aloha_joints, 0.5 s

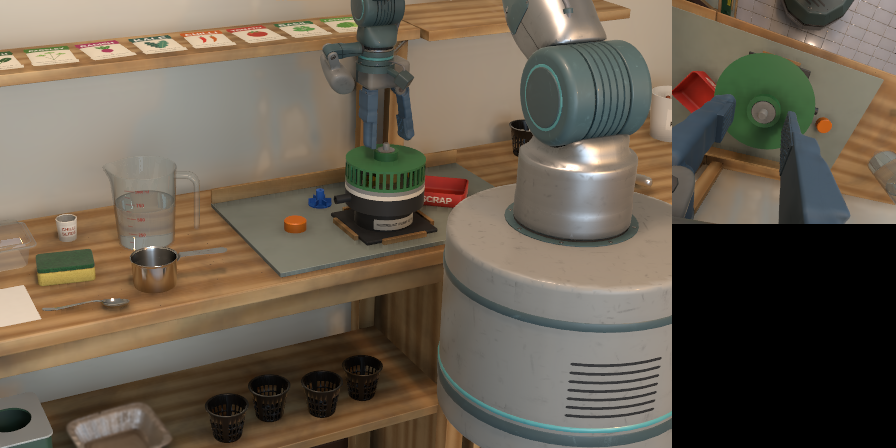R joints -14 50 87 0 42 -4, 635 154 181, 0 0 -100, -31 95 0, 59. Torso joints 326. Base. Camera -1252 515 867, 90 -14 -41, -15 -99 2
[-0.249, 0.876, 1.524, 0.005, 0.735, -0.067, 0.65, 0.326, 0.000, 0.000, 0.000]

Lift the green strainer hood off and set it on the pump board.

[-0.250, 0.908, 1.517, 0.004, 0.711, -0.056, 0.65, 0.326, 0.000, 0.000, 0.000]
